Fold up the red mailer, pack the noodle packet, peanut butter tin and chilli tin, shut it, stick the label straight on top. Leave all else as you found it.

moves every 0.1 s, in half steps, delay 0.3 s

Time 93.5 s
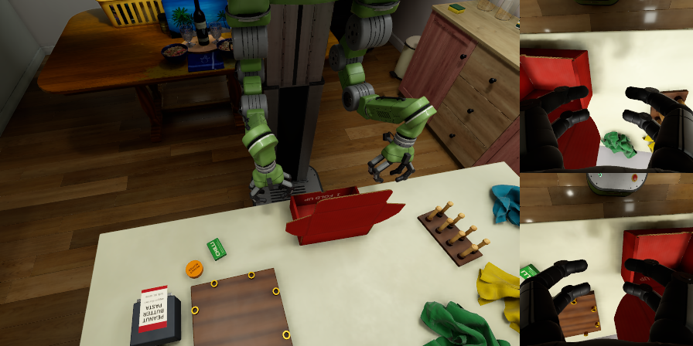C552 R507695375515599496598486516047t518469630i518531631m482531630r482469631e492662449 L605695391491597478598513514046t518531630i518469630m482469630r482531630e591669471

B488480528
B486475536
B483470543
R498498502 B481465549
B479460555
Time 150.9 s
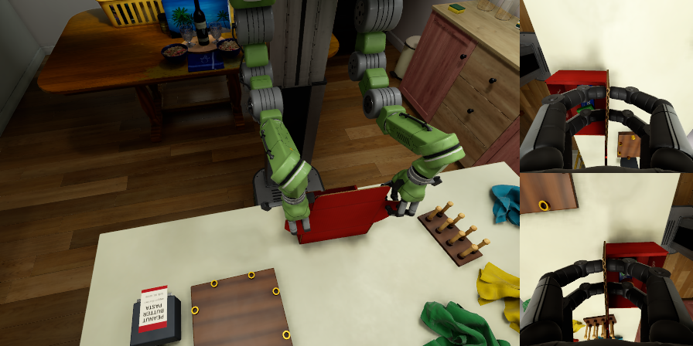C552 R524688348514599503485500599000t518492630i518506630m482507630r482492631e502636422 L597687359486599498515500401000t518508630i518494630m482494630r482508630e597647435

R503498518500540500500 L492498515500460500500
R503498518500542500500 L492498513500458500500
R505500517500542500500 L490498512500458500500
R507500515500542500500 L490498514500458500500
R507500515500542500500 L490498512500458500500
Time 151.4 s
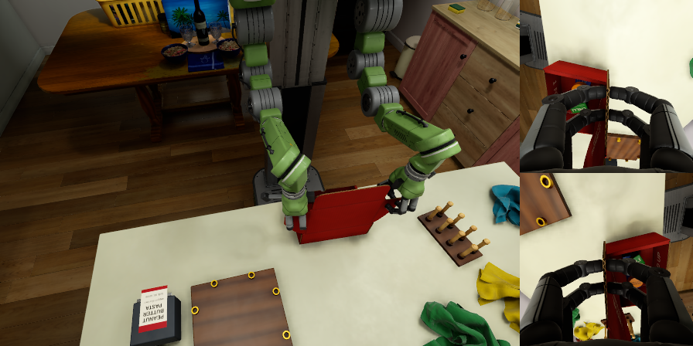C552 R524687350514599498510500599000t518492630i518506630m482507630r482492631e502639426 L597687361487599495538500408000t518508630i518494630m482494630r482508630e596648438

R509500517500542500500 L490498512500458500500
R509500517500542500500 L490498512500458500500
R509500515500542500500 L488498512500458500500
R509500515500542500500 L487498510498458500500
R509500515498542498500 L486498510498458500500
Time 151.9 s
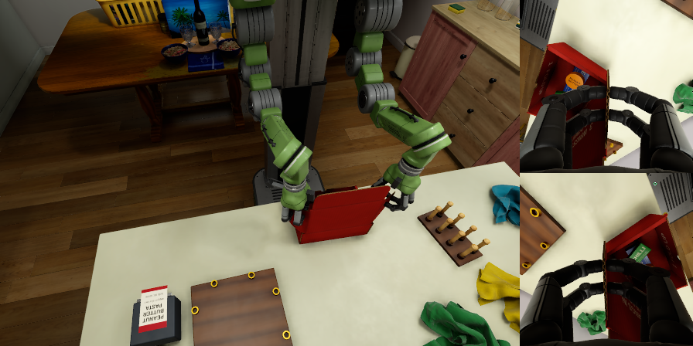C552 R525687353512599493546501589000t518492630i518506630m482506631r482492631e502644431 L595687364490599491569500428000t518508630i518494630m482494630r482508630e595648443

R510500514498542498500 L486498510498458500500
R510500514498542498500 L486498510498458498500
R510500513498542498500 L487498508496458501500
R510500513498542498500 L487498508496458501500
R512500512498540498500 L487500508496460501500
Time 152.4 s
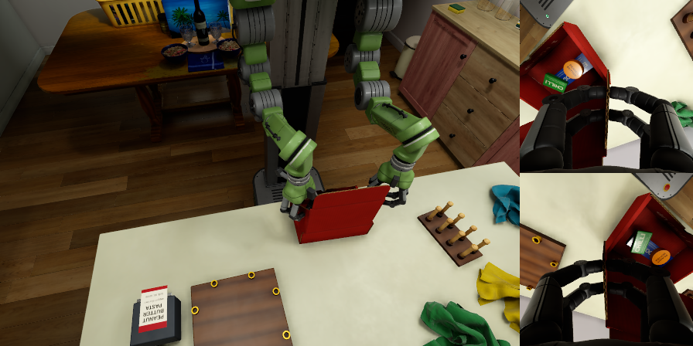C552 R527687356509599488575501566000t518492630i518506630m482506631r482492631e502648436 L592687366494599487591500458000t518508630i518494630m482494630r482508631e592649448

R512502512496540499500 L487500508496460501500
R512502510496542499500 L485500509496458501500
R510500511495542497500 L485498507494458501500
R510500511495540495500e504508510 L485500507494460501500
R510502511493540495500e504506513 L487500506492460503500e493508509
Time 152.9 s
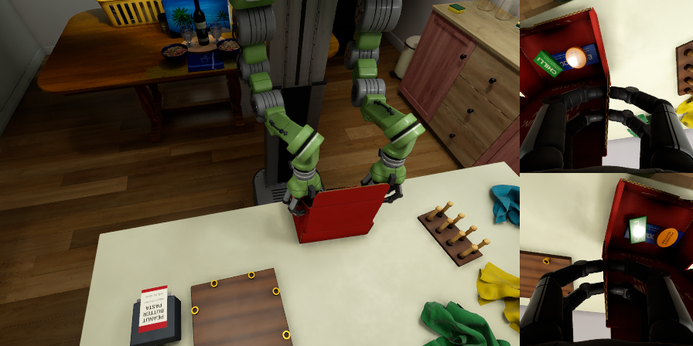C552 R530688359505598483594501535000t518492630i518506630m482506631r482492631e504651439 L589688368500598482600499493000t518508630i518494630m482494630r482508631e590650452

R509506515489536496500e501502508 L488504512488464502500e494520523
R507508521481530495500 L489508518480470501500
R501512528472520492500 L490512526471482499500
R496518535464508492500 L491516534465492496500
R494524535461500494500 L494520537461500494500
